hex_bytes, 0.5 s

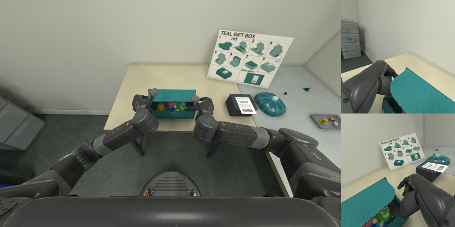R 124 440 372, -37 62 69, 84 -10 53, 37, tips 15 10 124, 15 81 125, 7 43 74, -10 40 66, -22 39 59. L -109 437 396, 32 62 71, 87 10 -48, 0, tips 15 -39 124, 16 -54 125, 7 -45 63, -10 -43 56, -22 -41 51. Base. Head 0 52. Camera 556, 0 82 57, 100 0 0

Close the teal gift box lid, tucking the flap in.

7979745C18F579172EA2A800800800800800800800800800800800800800800800800800800800800800FF0800800800800800800800800800800800800800800800800800800800800
